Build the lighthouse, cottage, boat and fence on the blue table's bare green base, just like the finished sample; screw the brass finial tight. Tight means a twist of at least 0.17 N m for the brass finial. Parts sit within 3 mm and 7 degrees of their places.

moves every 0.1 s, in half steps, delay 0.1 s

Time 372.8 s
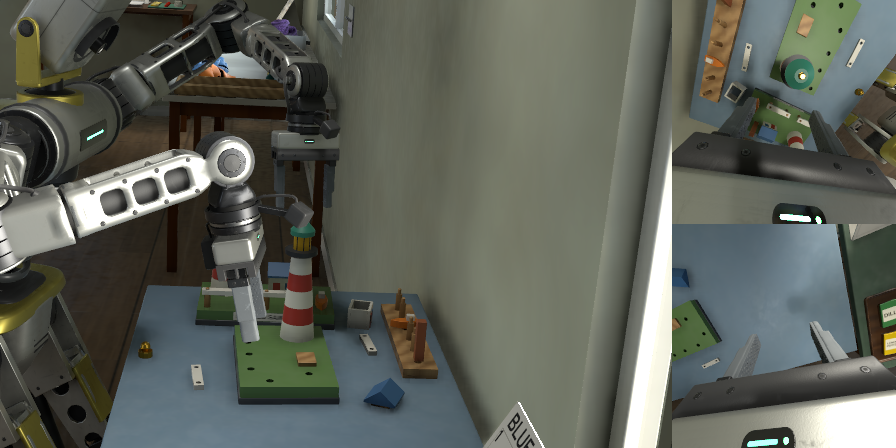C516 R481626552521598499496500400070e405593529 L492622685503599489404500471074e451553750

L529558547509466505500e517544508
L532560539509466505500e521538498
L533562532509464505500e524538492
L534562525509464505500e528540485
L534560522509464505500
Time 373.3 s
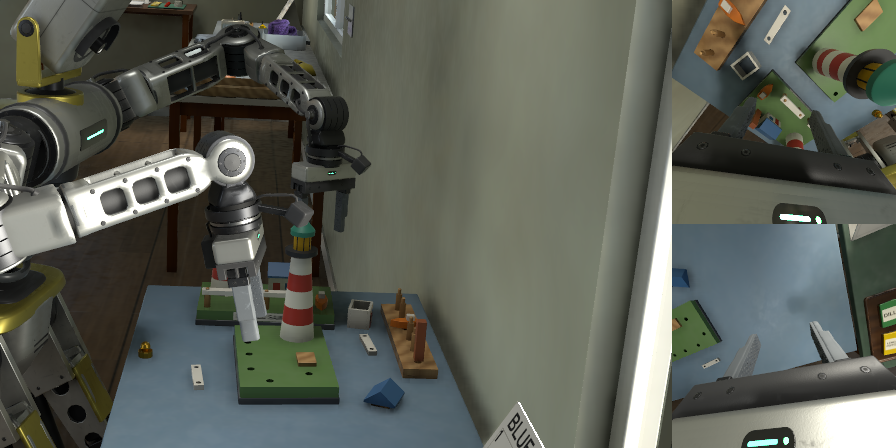C516 R481626552521598499496500400070e405593529 L500637699500600499420499440074e456565752

L536558520507466507500
L534558519507466507500
L534558516507464507500
L533556515504464507500
L531554516503464508500
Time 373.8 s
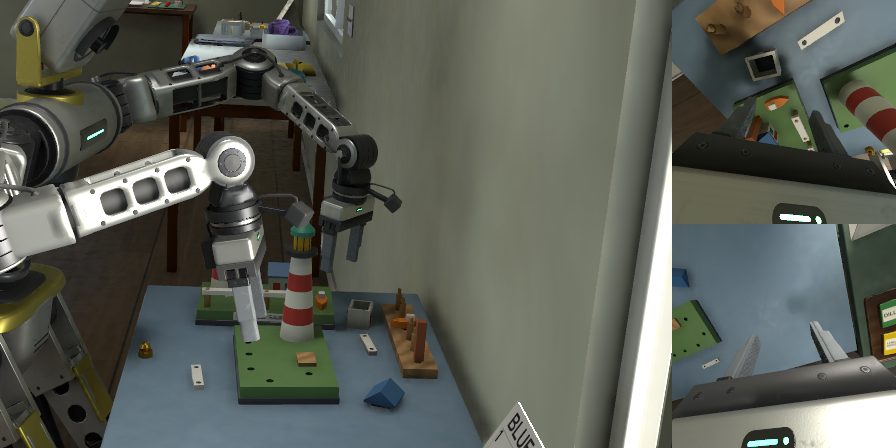C516 R481626552521598499496500400070e405593529 L509654704492600505444500417074e464574745

L532552519503464508500
L532548519504466507500
L527544518503470506500
L522534515502476504500
L514522511500484503500
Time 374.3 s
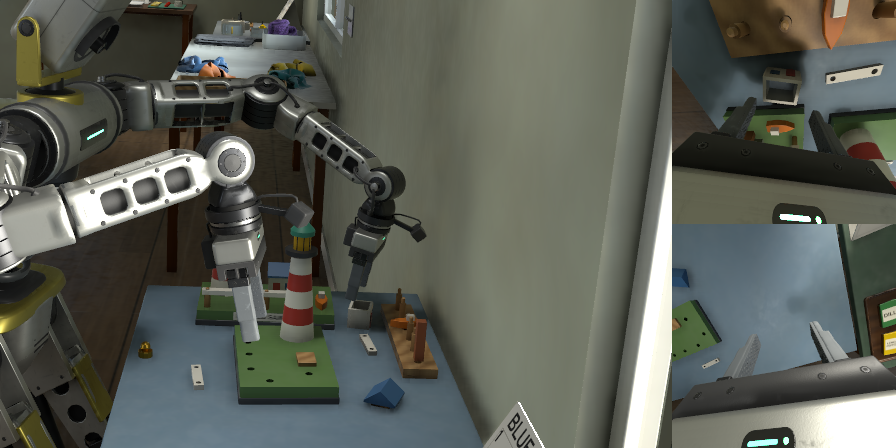C516 R481626552521598499496500400070e405593529 L518668709482598505475500403074e469586736

L507510504501492501500
L501504501
L501500501500500500500
hold
hold
